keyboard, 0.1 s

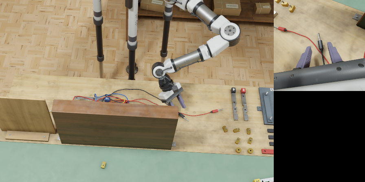R 247 1557 937, 49 71 -51, -72 -1 -70, 44. Base. Camera 1596, 2 83 55, 100 -3 0

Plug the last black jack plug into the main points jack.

> d1 f1 s2 x21
